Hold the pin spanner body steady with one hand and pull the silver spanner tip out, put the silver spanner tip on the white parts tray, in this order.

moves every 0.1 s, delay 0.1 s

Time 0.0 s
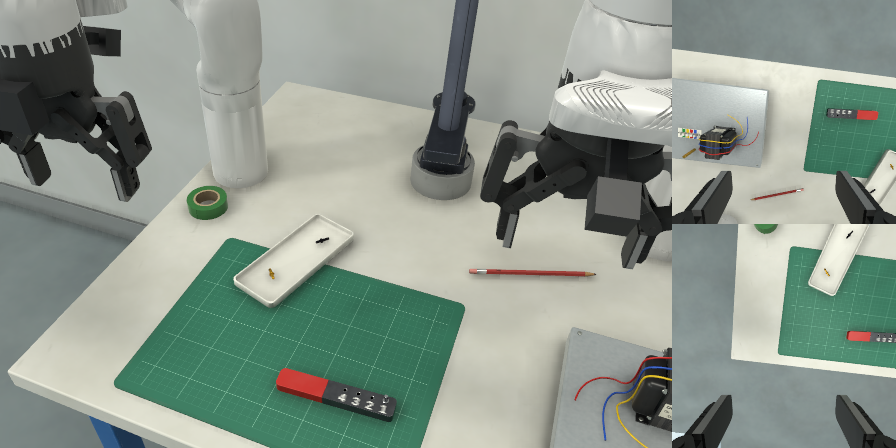C542 R443589365500600500597500475086e398504430 L548585341500600500403500525086e612486383

hold
R503501500501503498500 L498501501
R508503499502507496500 L495504501
R514506497503511494500 L490508502
R519509495504514492494 L486511504500500500490
R524512495505516491500 L482513505
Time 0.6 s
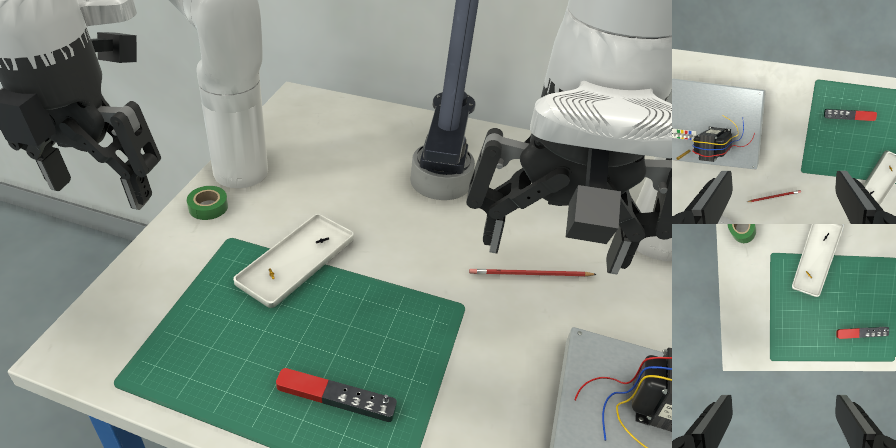C542 R446590365506600502594496465085e398505428 L546587342500600500403500525086e610487382

R528513495505516491495 L481516505500500500490
R529514494504515491500 L481518505
R528516494504515491495 L481518505500500500490
R527517494504516491500 L482519505
R527517494504516491495 L482520505499500501490
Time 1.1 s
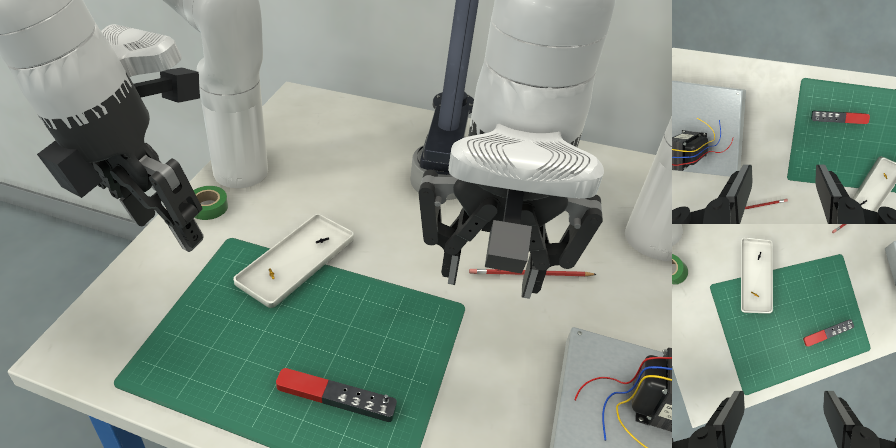C542 R463599362525596508575486435069e398509420 L534597345501600501403500524056e602490375

R527517494504516491500 L483521505
R527518494504516491494 L484521505500500500490
R525520494504516491500 L485521503
R524521495504516490495 L486522503500500500490
R523522495504516490500 L487524504
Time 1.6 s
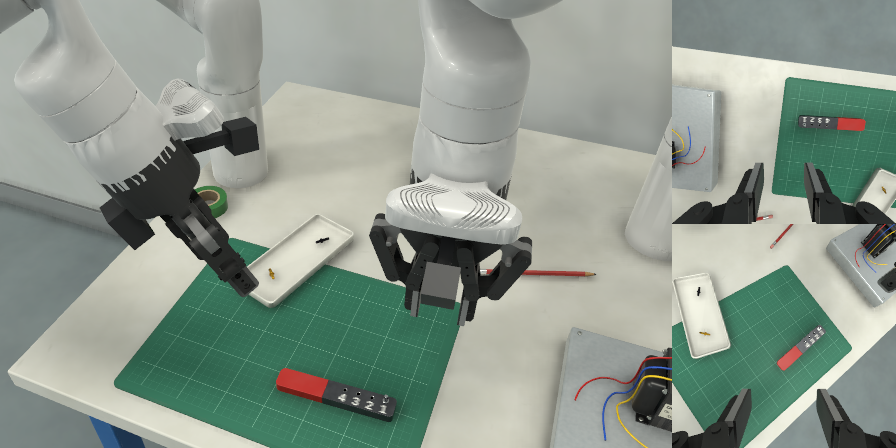C542 R476608359541591506551483416058e397514414 L526608347501600500403500524037e593496370

R522522495504516491500 L488524504499501501495
R521524496504516491500 L489524503
R519525496503516491500 L490525502
R517527496503516491500 L492526503
R515528496504516491497 L493526503
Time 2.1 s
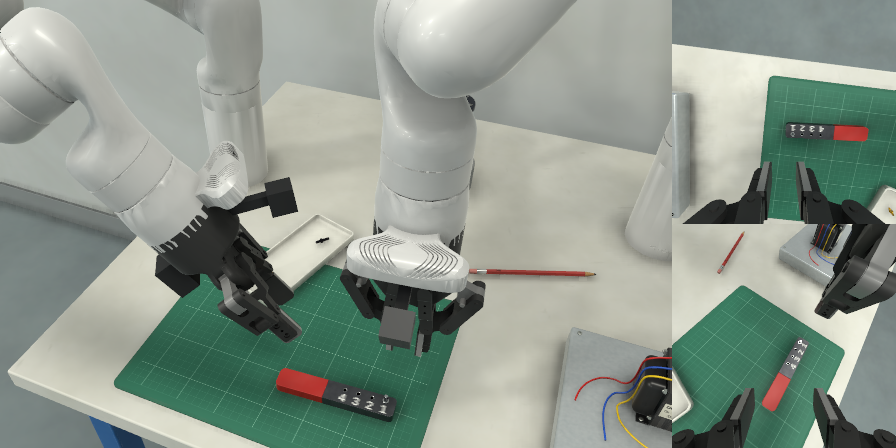C542 R490623356558581498517486402053e394522408 L519623348500600500403500525022e585502365

R512528497504516491500 L494524501
R509527498503516491500 L496524500
R506525498503516491500 L497521501
R503521499504517491500 L498519501500500500500
R501516500504515492500 L499514500
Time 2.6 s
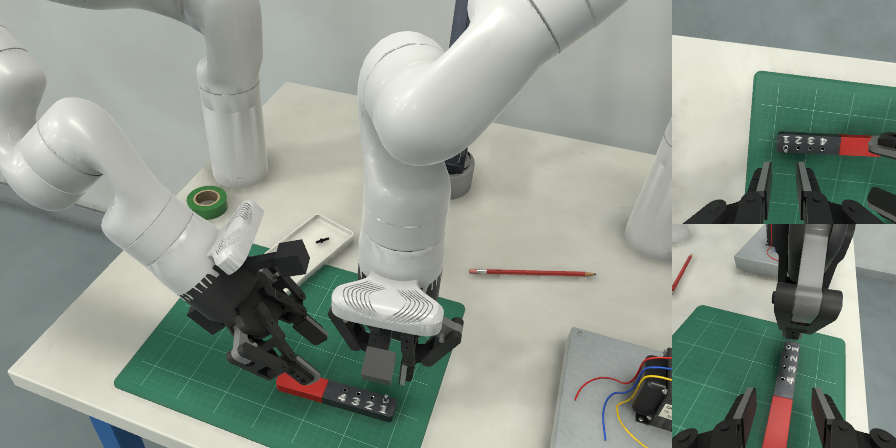C542 R496638354568571486485495401050e388535403 L516636349500600500403500525022e578508361

R500511500502511494500 L500509500
R499506499501507497500 L500504500
hold
R500500500 L500500500
hold
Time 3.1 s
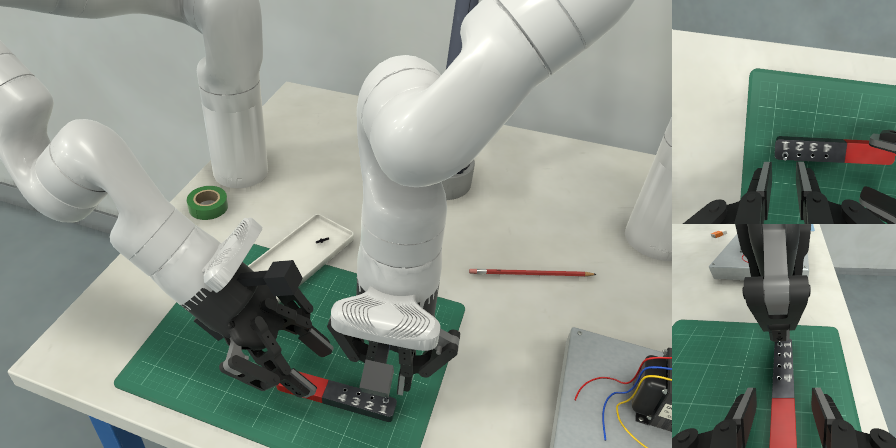C542 R496642354571567478470500405050e384541403 L516640349500600500403500525022e576510360

hold
R502503500
R503508500500500500489
R504512500
R503513499
R502511500
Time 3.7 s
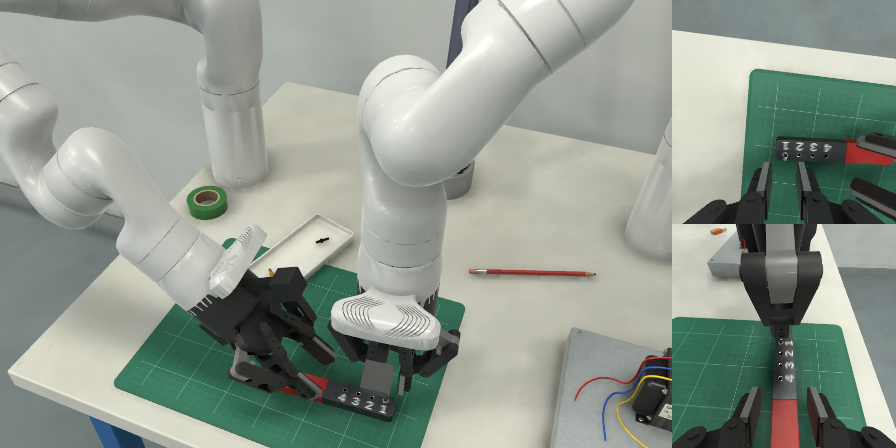C542 R497645354571567478470500405039e385544400 L516640349500600500403500525022e576510360

R501508500
R500506500
R500503500
R500501500
R500500500500500500461
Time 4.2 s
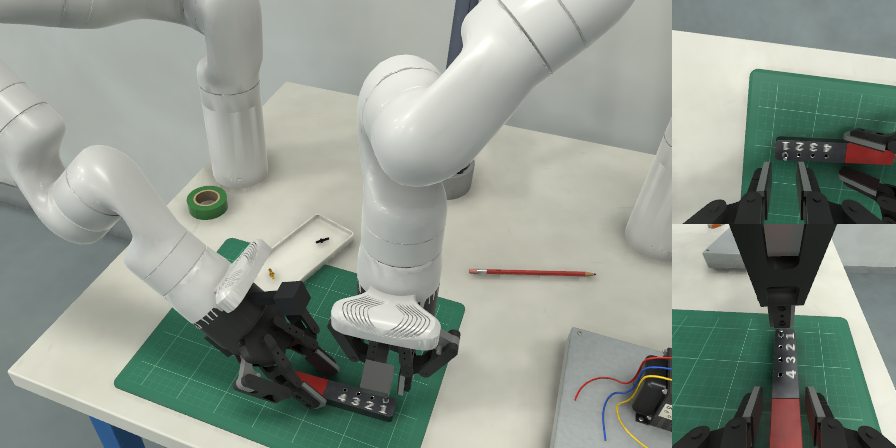C542 R497650354571567478470500405039e385547398 L516640349500600500403500525022e576510360

hold
hold
hold
hold
hold
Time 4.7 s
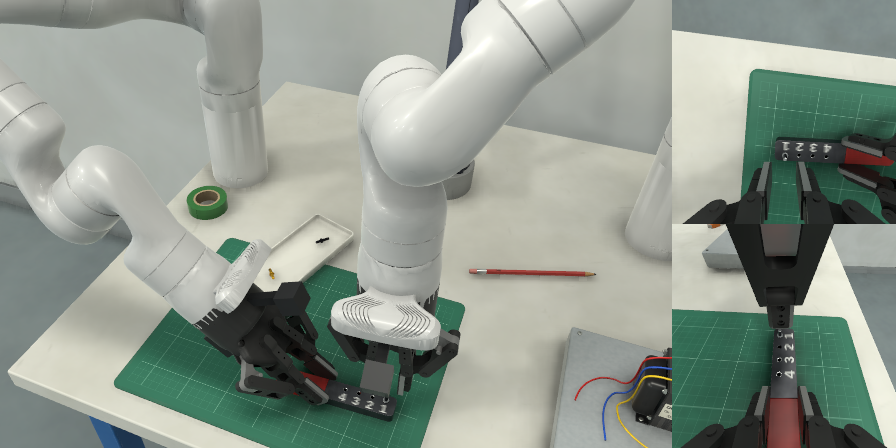C542 R497650354571567478470500405025e385547398 L516640349500600500403500525022e576510360

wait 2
R501502500 L500505500
R501504500 L500511500500500500492
R501505500 L500514501
R502506500 L499512501
L500510501
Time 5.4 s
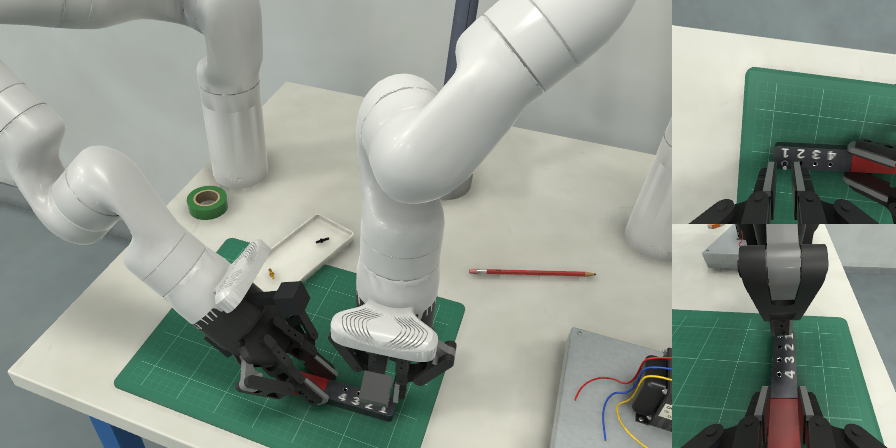C542 R497650354571567478470500405025e385547398 L516644349500600500403500525014e575512359

L501508500
L500504499
L500503500
L500501500
hold
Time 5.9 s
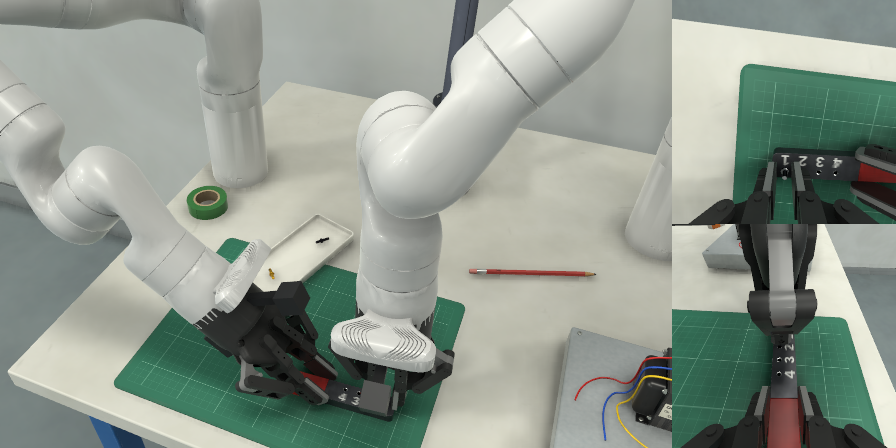C542 R497650354571567478470500405025e385547398 L516648349500600500403500525014e573514358

L500500500500500500486
hold
hold
hold
hold
hold
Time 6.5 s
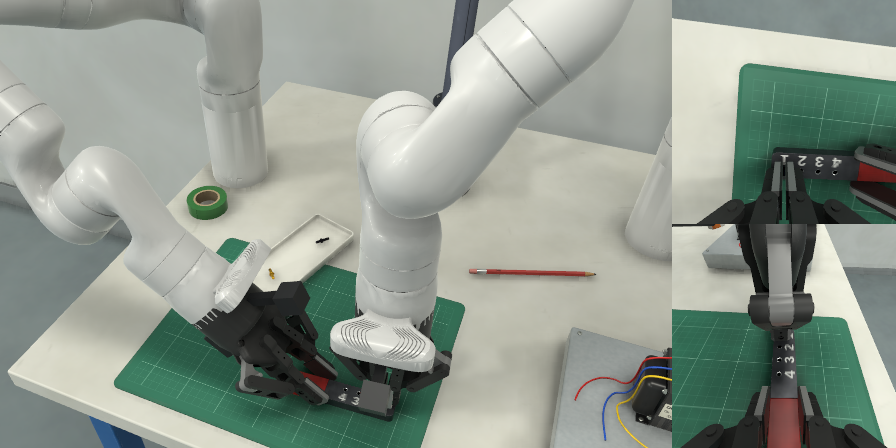C542 R497650354571567478470500405025e385548398 L516648349500600500403500525003e573514358

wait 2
L501499500
L501497500
L501495500
L500493500
R501506500 L500492499
L499490499
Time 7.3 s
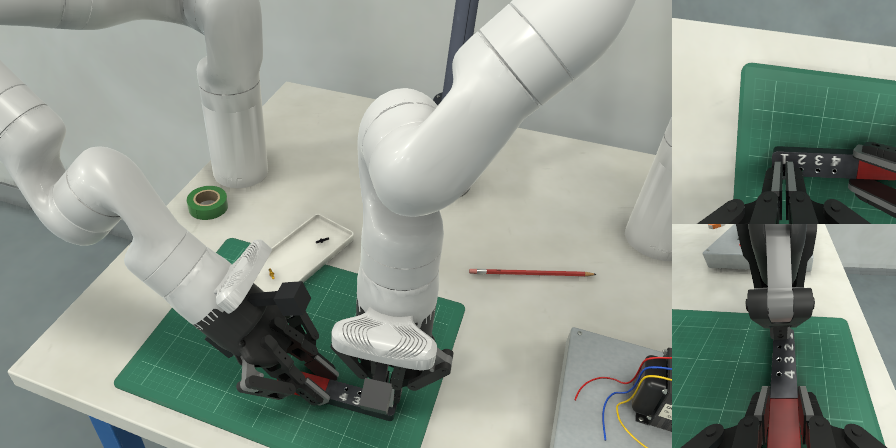C542 R498650354571567478470500404025e385548398 L516647349500600500403500525003e573514358

L499490499
L500492501
R500503500 L500493501
R499501500 L500494500
L500496500
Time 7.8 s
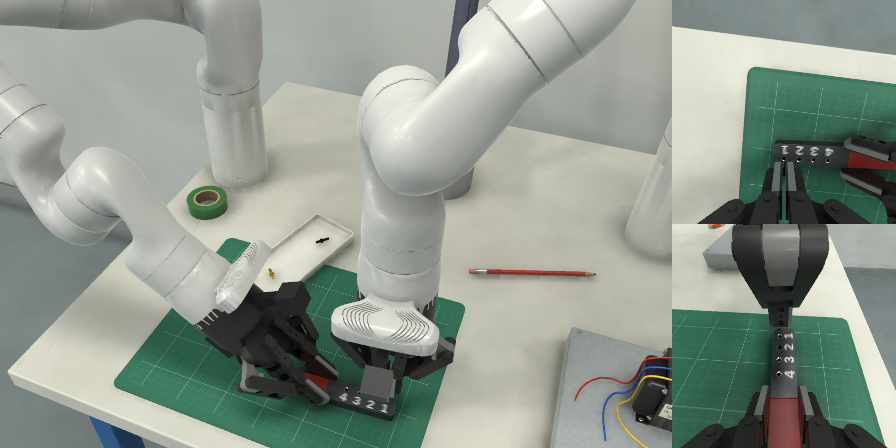C542 R498650354571567478470500404025e385548398 L516642349500600500403500525003e575511359

hold
R499500500
hold
R499500500500500500517 L500500501
L500500507
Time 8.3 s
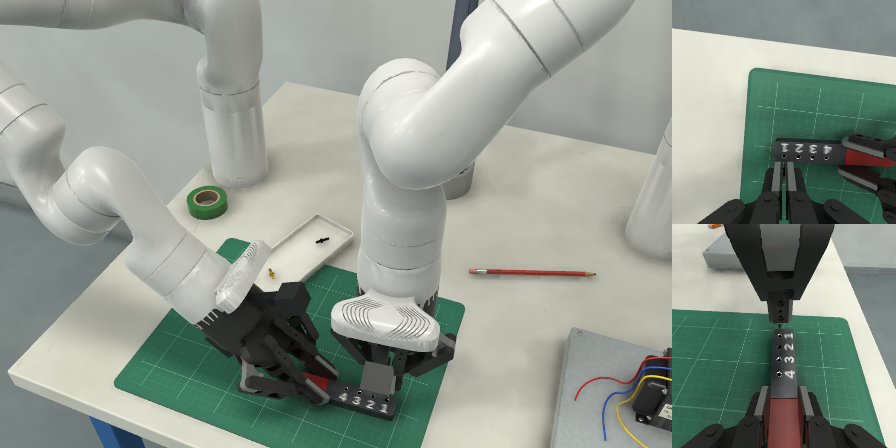C542 R498650354571567478470500405025e385547398 L516641349500600500403500525003e576511360

L499499516
L497499526
L495499534
R498497501 L492498540
R494493503 L488497544
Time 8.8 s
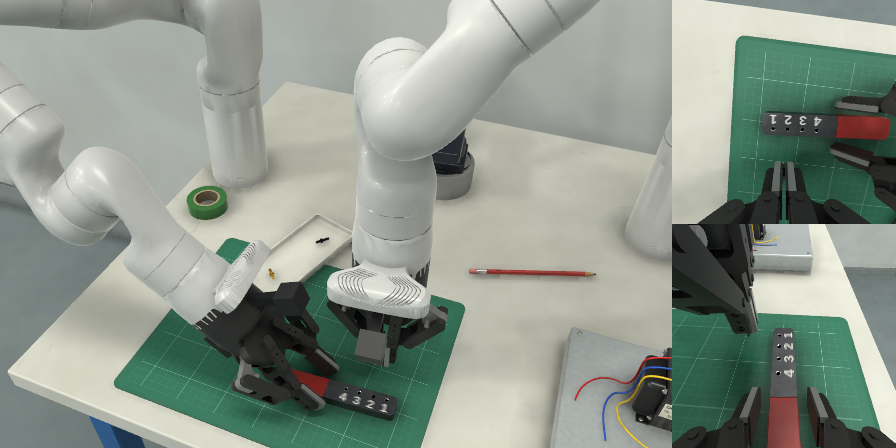C542 R497650354571567478470500404042e384548398 L515641360500600500403500525003e573508365

R488486504 L485498545e482496525
R484480505 L482499544e481498525
R481474506 L480499542e480501523
R481472507 L478501541
R483474505 L475502540
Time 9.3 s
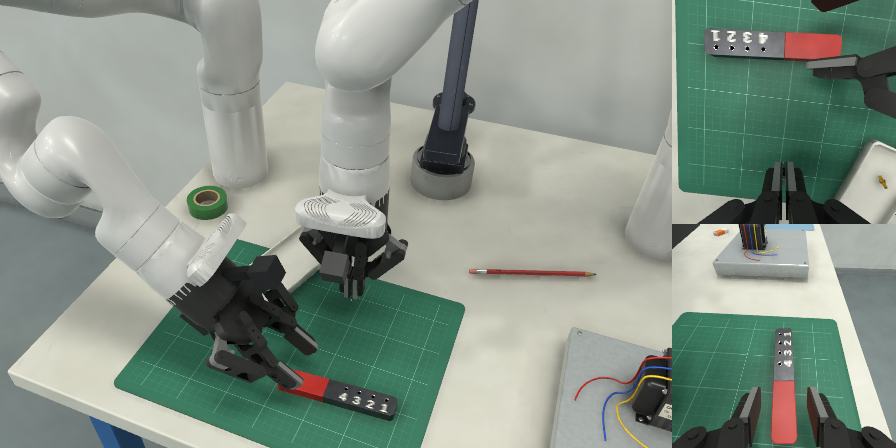C542 R490641357571567478470500405042e380541409 L505639384500600500403500525003e563507378

R487479505 L474504540
R491485504 L476506534
R494490502 L478507527
R497496501 L483509519
R499499500 L488510514
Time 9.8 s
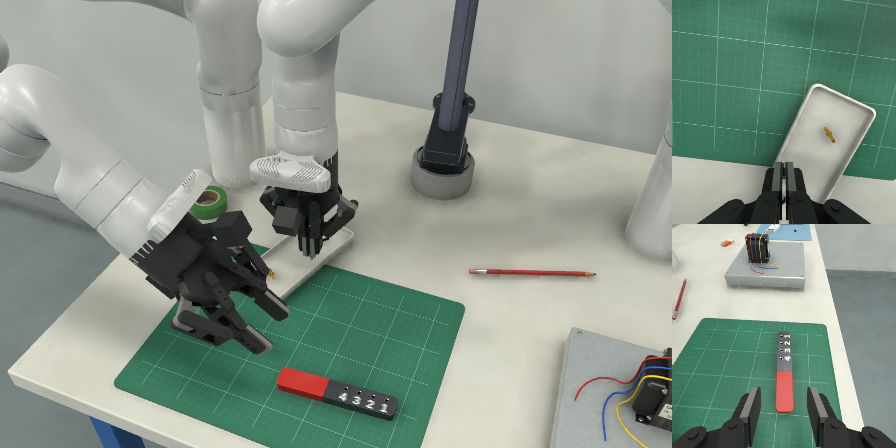C542 R483630359571567478470500405042e376535421 L492642404501600500403501525003e550512388

L493510508
L496507504
L499505501
L500503500
L500502500
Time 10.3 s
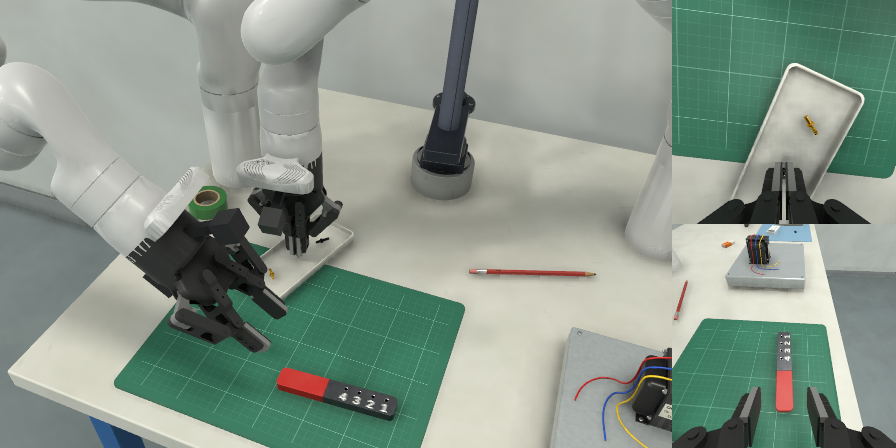C542 R483630359571567478470500404042e376536421 L488646408500600500403500525003e545516390

hold
hold
L500501500500500500520
hold
hold
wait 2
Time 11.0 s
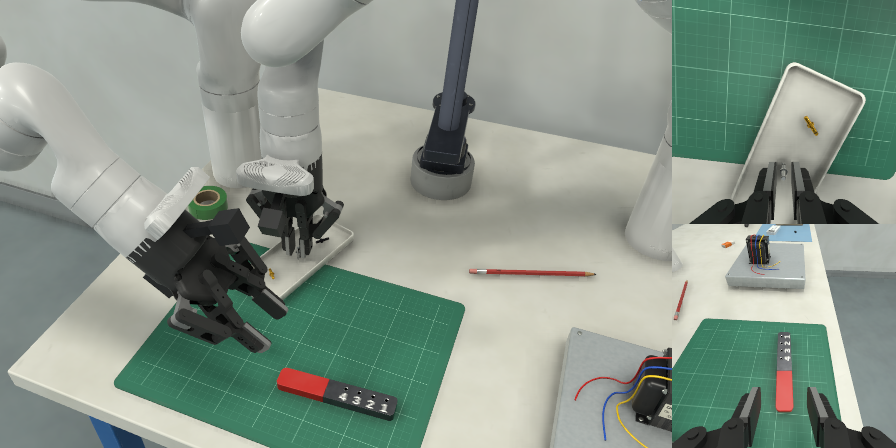C542 R483630359571567478470500404042e376536421 L488647408500600500403500525023e545517390

hold
L500495500
L500487500
L500477500
L500468499
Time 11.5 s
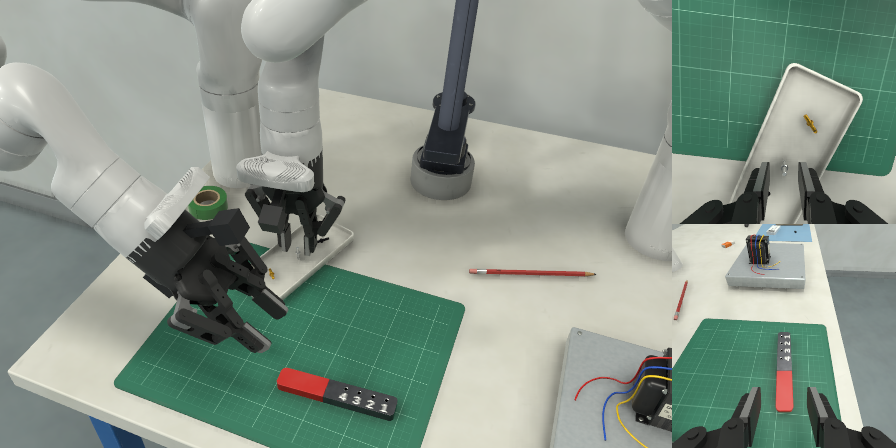C542 R483630359571567478470500404042e376536421 L488644408500600500403500525026e546515390

L499465500
L499466500
L501474500
L500482499
L500490501
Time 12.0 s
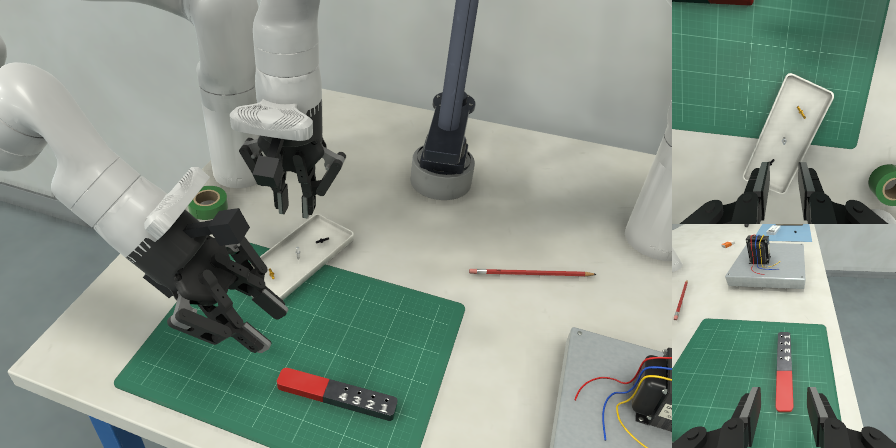C542 R483630359571567478470500404042e376536421 L488628408500600500403500525026e554507391

hold
L500499500
hold
hold
hold
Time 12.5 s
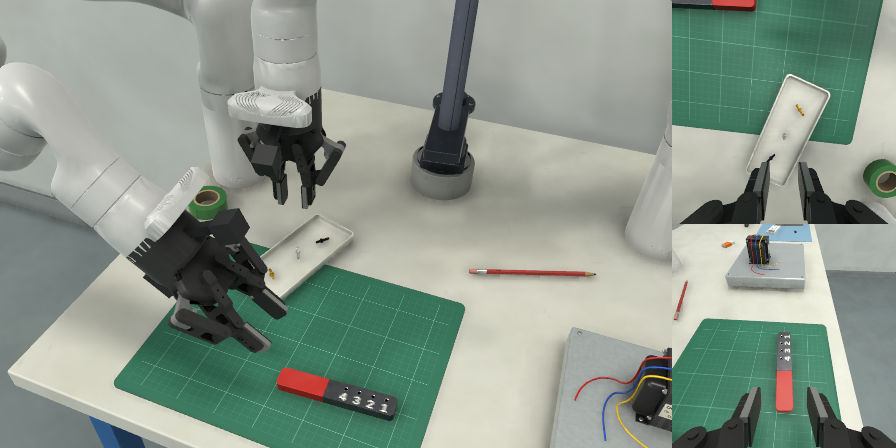C542 R483630359571567478470500404042e376536421 L488624408500600500403500525026e555507391

hold
hold
hold
hold
hold
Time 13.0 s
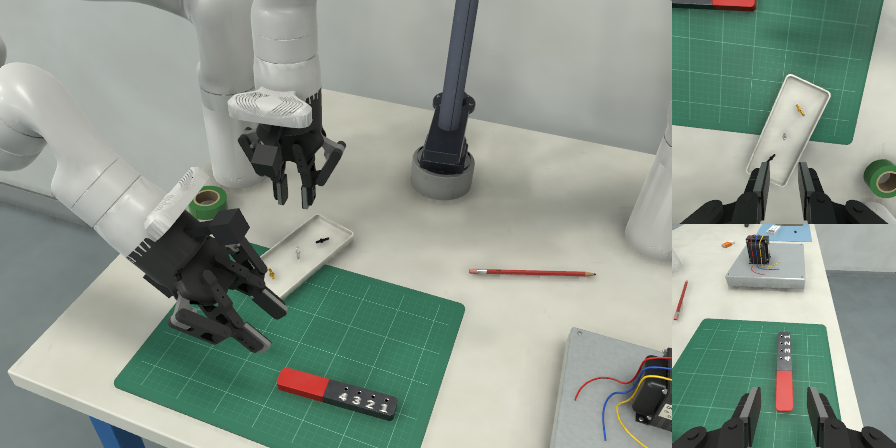C542 R483630359571567478470500404042e376536421 L488624408500600500403500525026e555507391

done
